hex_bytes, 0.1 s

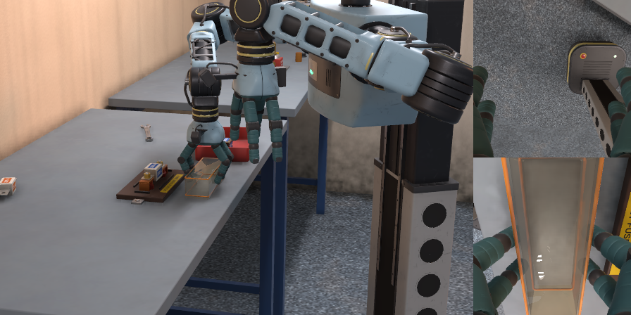R -69 585 1730, 0 100 0, -97 0 23, 50, tips 18 -32 130, 19 34 131, -19 34 131, -19 -32 131. L 31 360 1230, 0 100 0, -24 0 97, 112, tips 19 66 131, 19 -66 131, -19 -66 131, -19 66 131. Base. Camera 1466, 0 30 95, 100 0 0

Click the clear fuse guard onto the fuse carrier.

800800800800800800B317FF7DA8218008148328008218328007E783E800800800800800800000800800800800800800800800800800800800800800800
